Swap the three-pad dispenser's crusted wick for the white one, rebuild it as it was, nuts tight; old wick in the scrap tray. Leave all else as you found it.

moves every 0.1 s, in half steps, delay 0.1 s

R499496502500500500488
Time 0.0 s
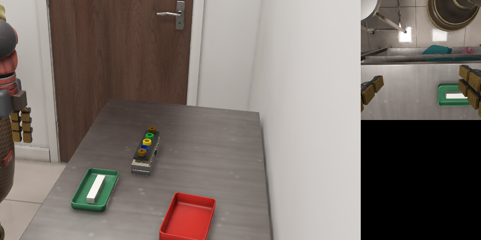C526 R418643474500600501509499600132e365508535

R503496506500498500500
R510494515500494500500
R526488532500488500500
R542482548500482500500
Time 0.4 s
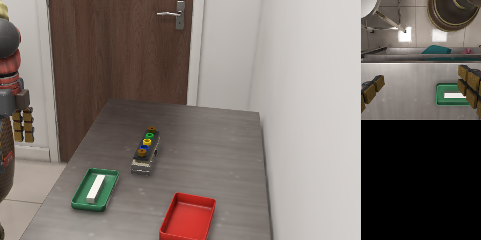C526 R421642476499600501504499600123e366507537

R559478564498474499500
R569476574499470497500
R573476578501468498500
R573474578503466499500
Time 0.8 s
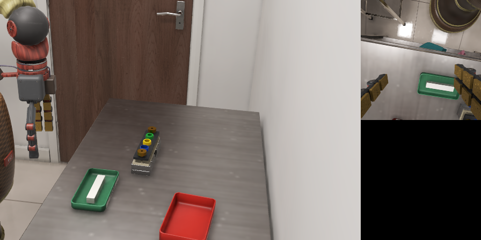C526 R437637492499600500481500598120e369506543

R575474579501466498500
R575474579501468498500
R575476579501468498500
R573476578503466499500
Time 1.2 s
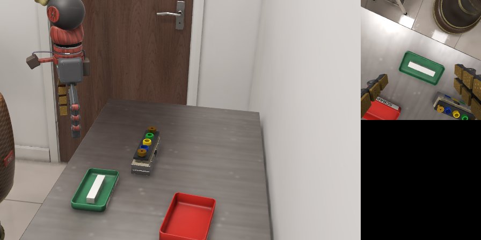C526 R454633509499600499458500591120e374506548

R569476574501468498500
R562478566501472498500
R548482551501478498500
R530486532501486498500
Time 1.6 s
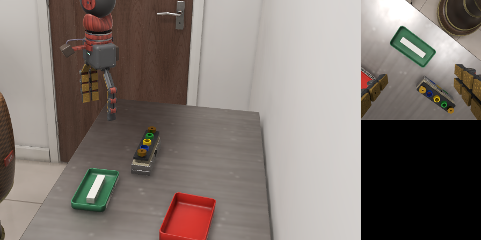C526 R465629520500600499443500582120e379507552

R514492517
R504494505503498499500
hold
R498498499
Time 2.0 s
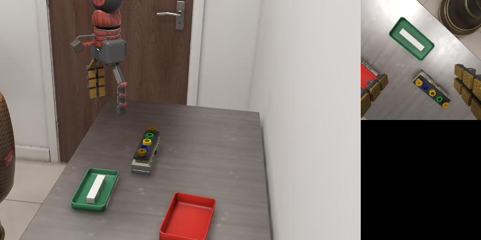C526 R467629522500600500440500580120e380508553

hold
hold
R497496501
R496494500
R496494500
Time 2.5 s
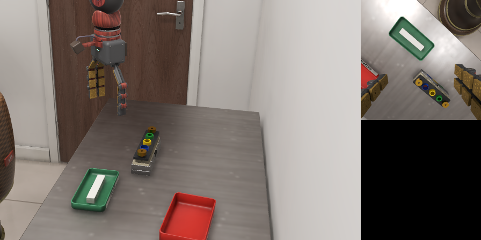C526 R467629522500600500440500580120e380508553

hold
hold
R497498501498502499460
R499500502498510499460
R503504504500524500460
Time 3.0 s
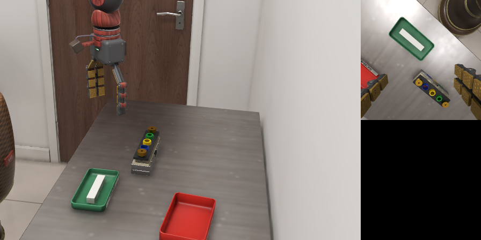C526 R467629522500600500443500582120e380507553

R508510507500546500500
R511516508501566498500
R515522510501584498500
R516526513501596498460
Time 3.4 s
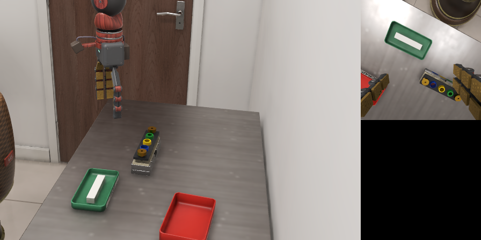C526 R470632524500600500484500599106e383509553

R516528513500602500460
R517526511501602498460
R518526512501602498460
R518526512501602498460
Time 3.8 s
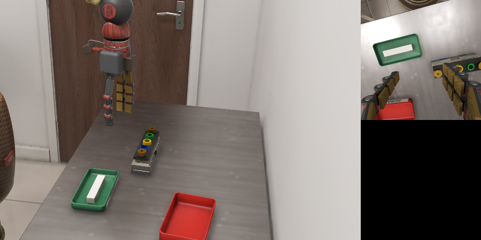C526 R474639526500600500555500583070e389512552

R518526512501602498466
R517526511501604498500
R516528513503604499500
R517526514501602498500
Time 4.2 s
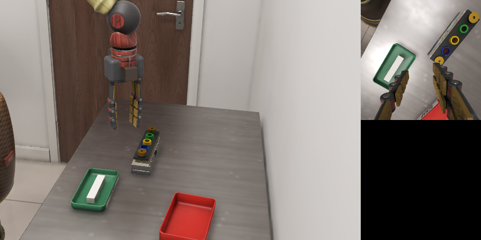C526 R478645529500600500597500523035e394516552

R518526512500602500500
R518526512501604498500
R518528512501604498500
R517528511501604498500
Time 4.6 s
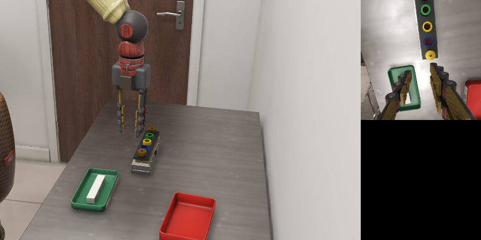C526 R482651531500600500591500460036e400520552

R517526511501604498500
R517526511501602498500
R516522513500592500500
R513520509500580500500
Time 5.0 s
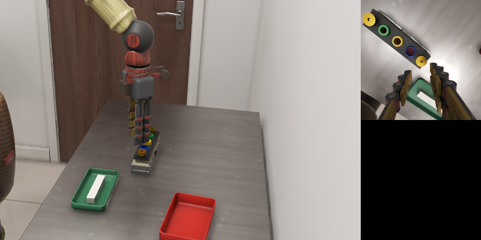C526 R486657533500600500540500409036e405524552

R508514507501558498500
R503506504501536498500
R499500502500516500500
hold
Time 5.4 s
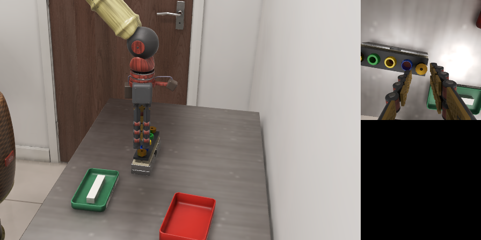C526 R488660535500600500504500400036e406525552

hold
hold
R498502499
R498510499
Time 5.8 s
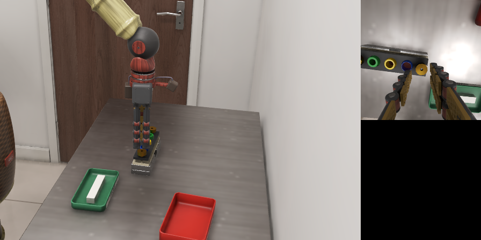C526 R488661535499600500504500400036e407526552

R500520500
R500524500
R500520500499500497500
R500512500
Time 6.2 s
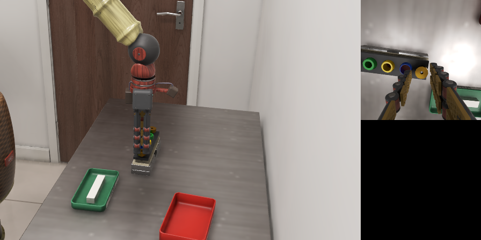C526 R488665535500600500504500400036e409528552

R498504499
hold
hold
R498498499500500500480
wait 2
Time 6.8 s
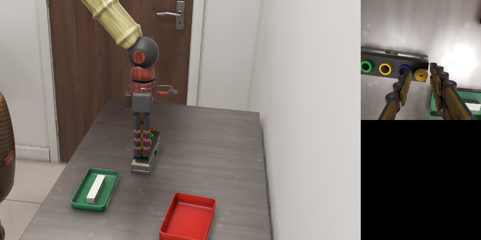C526 R488667535500600500504500400036e409528552

R497496501
hold
hold
hold
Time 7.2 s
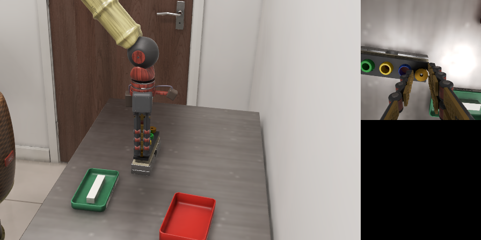C526 R488666535500600500504500400025e409528552

hold
hold
hold
hold
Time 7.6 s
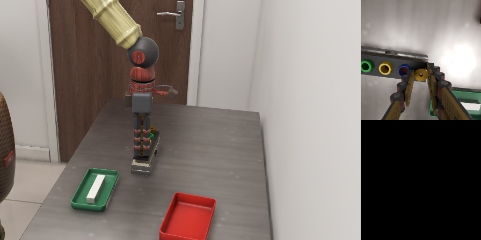C526 R488666535500600500504500400024e409528552

hold
R497496501500452500500
R497496501500402500500
R499496502500378500500
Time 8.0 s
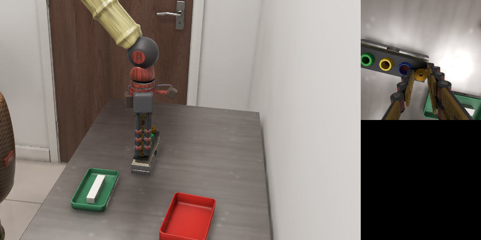C526 R488666535500600500536500407024e409528552

R499496502500378500500
R499496502500378500500
R500496500500376500500
R500496500500376500500
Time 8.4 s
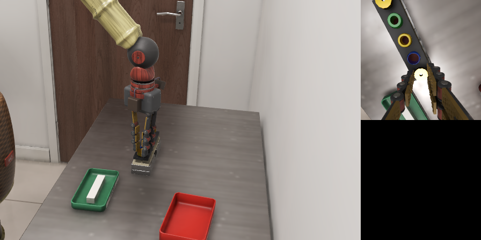C526 R488666535500600500598500480024e409529552

R500496500500378500500
R500496500500378500500
R500496500500376500500
R500496500500376500500
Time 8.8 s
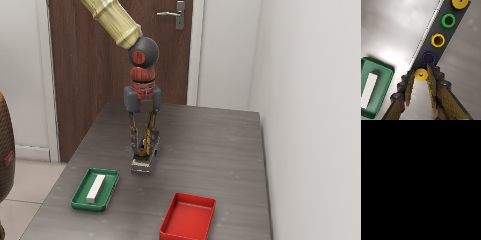C526 R488666534500600500577500564024e409529552

R500496500498378499500
R500496500498378499500
R500496500498378499500
R502496501499378502500
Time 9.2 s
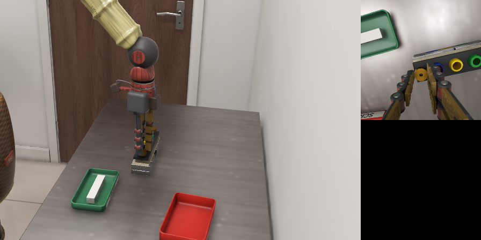C526 R488666534500600500500500600024e409529552

R501496503497378501500
R501496503498376499500
R499496502501376498500
R499496502500376500500
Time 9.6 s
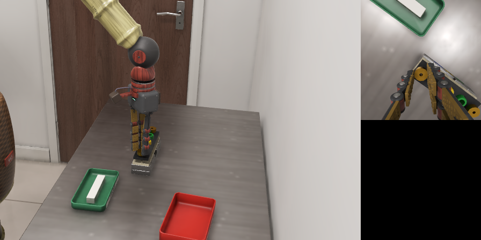C526 R488666534500600500430500571024e409529552

R499496502500378500500
R499496502500378500500
R499496502500378500500
R499496502500376500500
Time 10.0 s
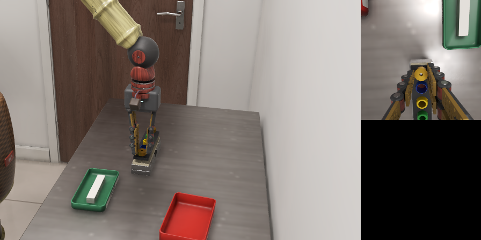C526 R488666534500600500400500491024e409529552

R499496502500376500500
R499496502498378499500
R499496502498386499510
R499496502500426500509
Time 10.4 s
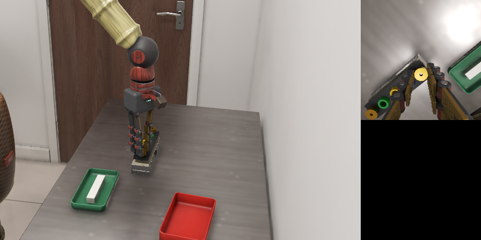C526 R488666535500600500449500414024e409529552

hold
R499496502500496500500
hold
hold
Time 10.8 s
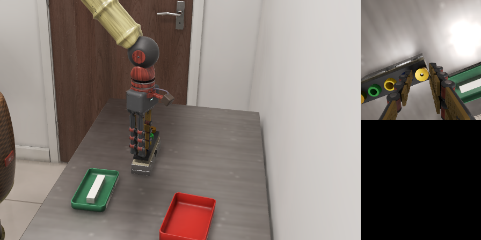C526 R488666535500600500453500412033e409529552

hold
hold
R498498499500548500500
R498498499500598500500
R498498499500622500500
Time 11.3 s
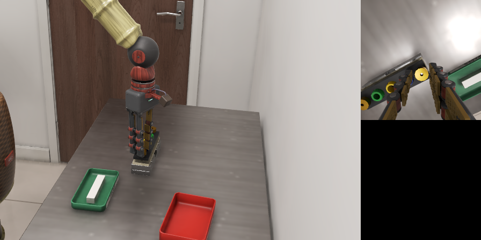C526 R488666535500600500427500432033e409529552

R498496499501622498500
R498496499501622498500
R498496499500622500500
R498498499502622501500
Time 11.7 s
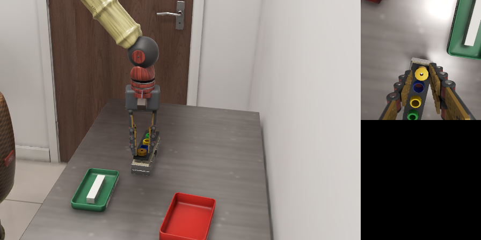C526 R488666535500600500401500513033e409529552

R498498499500624500500
R496496498500624500500
R496496500500622500500
R497496501501622498500
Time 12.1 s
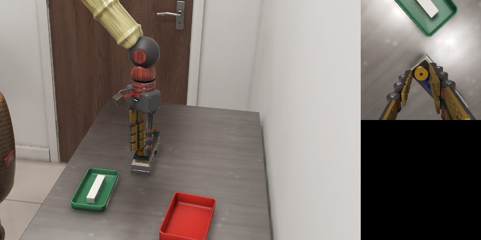C526 R488666534500600500458500591033e409529552

R497496501501622498500
R498496499501622498500
R496498498502622501500
R498498499502622501500
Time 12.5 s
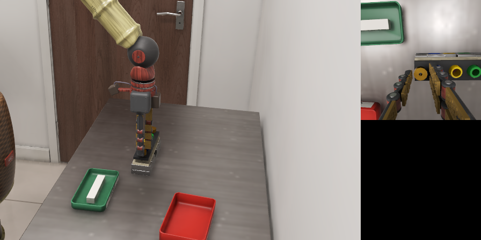C526 R488666534500600500543500590033e409529552

R497498501501624498500
R497496501501624498500
R497496501501622498500
R498496499500622500500
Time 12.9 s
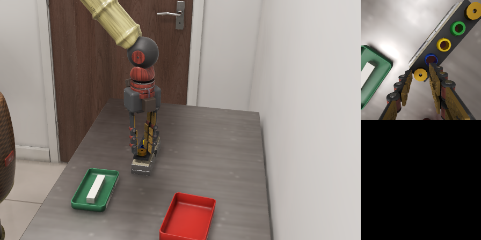C526 R488666535500600500594500534033e409529552

R498498499502622501500
R498496499503622499500
R497496501501622498500
R497496501500622500500
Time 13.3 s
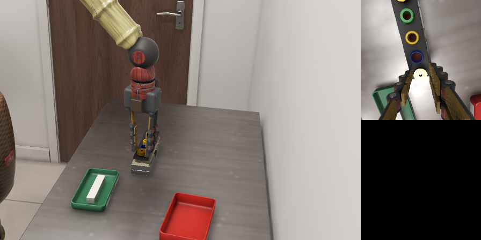C526 R488666534500600500586500449033e409529552

R497498501500622500500
R500498500500622500500
R498496499501614498488
R498496499501574498500
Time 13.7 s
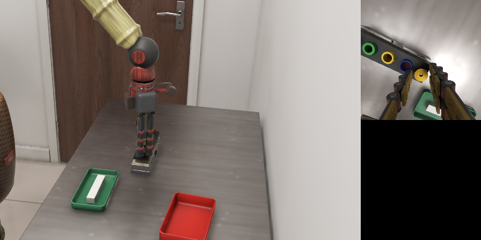C526 R488666535501600500510500400033e409529552

R497496501500530500500
hold
hold
Re513496498
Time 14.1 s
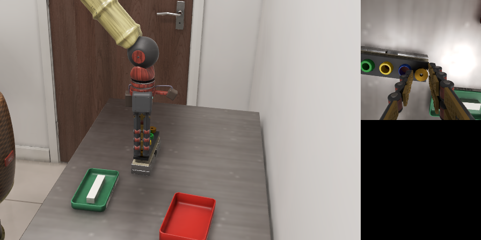C526 R488666535500600500504500400025e409529552

hold
hold
R498496499500500500496
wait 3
R498496499500450500500
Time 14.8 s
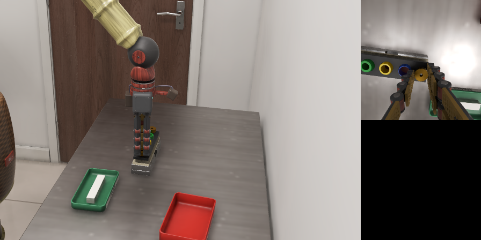C526 R488666535500600500504500400024e409529552

R498496499500402500500
R498496499500380500500
R498496499498378499500
R498496499498376499500
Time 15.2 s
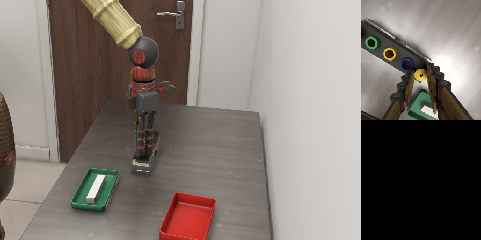C526 R488666535500600500573500432024e409529552

R498496499500376500500
R498496499500378500500
R500496500500378500500
R500496500500378500500
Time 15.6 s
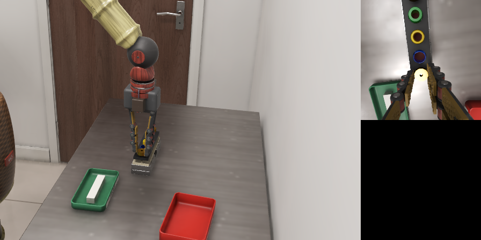C526 R488666535500600500599500513024e409529552

R500496500500376500500
R500496500498376499500
R500496500498378499500
R500496500500378500500
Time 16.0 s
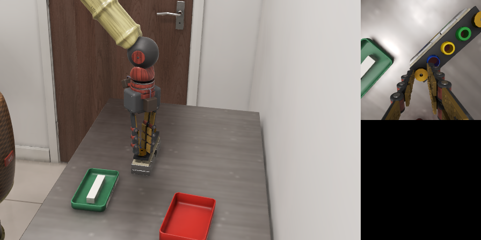C526 R488666534500600500561500579024e409529552

R500496500500378500500
R502496501498378499500
R502496501498378499500
R501496503498376499500
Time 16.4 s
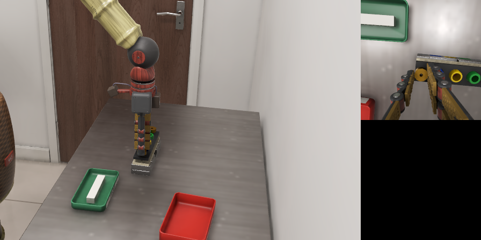C526 R488666534500600500467500595024e409529552

R499496502500376500500
R499496502500378500500
R499496502500378500500
R499496502498376499500
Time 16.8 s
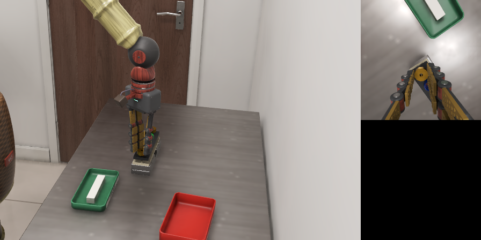C526 R488666534500600500406500534024e409529552

R499496502498376499500
R499496502500378500500
R497496501500378500500
R497496501500378500500
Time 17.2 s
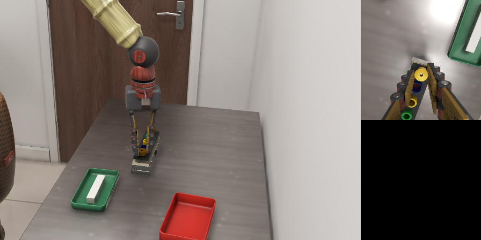C526 R488666534500600500409500459024e409529552

R497496501500384500510
R497496501500426500508
R497496501498472499500
hold
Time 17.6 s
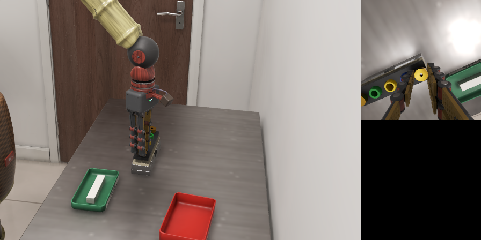C526 R488666535500600500454500411025e409529552

R497496501500500500500
hold
R498498499
hold
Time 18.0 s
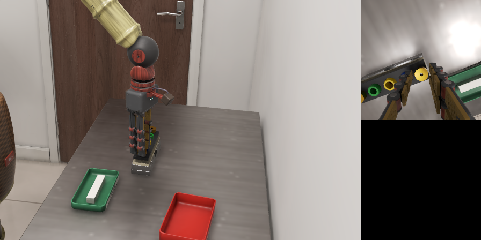C526 R488666535500600500454500411033e409529552

hold
R498496499500548500500
R498496499500598500500
R498498499501622498500
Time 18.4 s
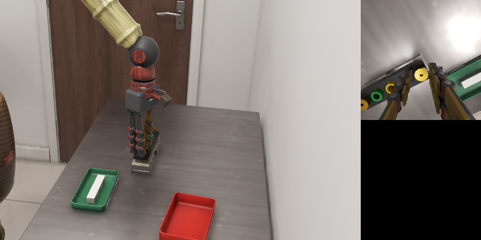C526 R489666535500600500427500432033e409529552

R497498501501622498500
R497496501500622500500
R498496499500622500500
R498498499500624500500
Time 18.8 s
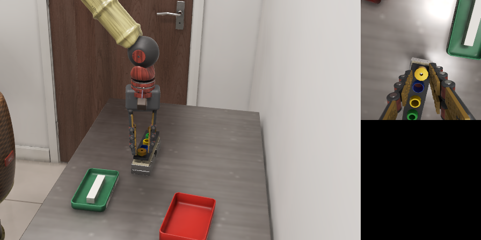C526 R488666535500600499401500513033e409529552

R496498498501624498500
R498496499501622498500
R498496499503622499500
R497496501502622501500
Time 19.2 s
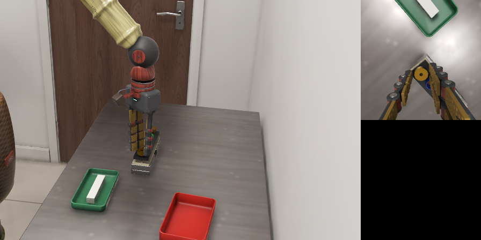C526 R488666534500600500448500585033e409529552

R496498500500622500500
R497496501500622500500
R497496501501622498500
R498496499501624498500
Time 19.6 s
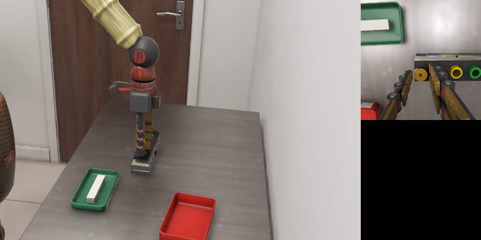C526 R488666535500600500533500595033e409529552

R496498498500624500500
R498498499502622501500
R499498502501622498500
R497496501501622498500
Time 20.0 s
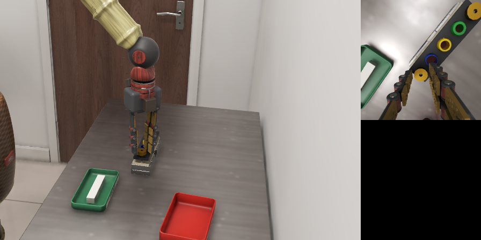C526 R488666535500600500597500524033e409529552

R497496501501622498500
R498496499501622498500
R498498499500622500500
R498496499500622500500
